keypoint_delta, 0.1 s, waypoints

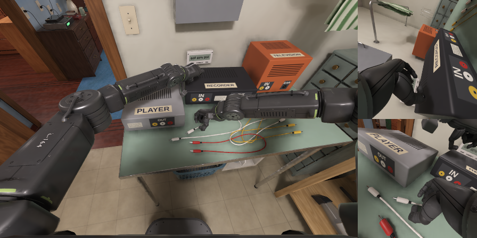R 84 497 374, -32 92 -21, -34 10 93, 13, tips 14 22 91, 14 58 91, 5 37 62, -9 34 55, -18 32 50. L 80 394 589, 17 78 60, -82 45 -35, 13, tips 14 -22 90, 14 -57 91, 5 -36 63, -8 -34 56, -18 -33 50. Base. Head 0 50. Camera 530, 0 77 64, 100 0 0

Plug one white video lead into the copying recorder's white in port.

R499500499497500504501499496t500500500i500500500m500500500r500500500l500500500 L500500500496502498504498501t500501500i500501500m500499500r500500500l500500500 B500500500 E500500
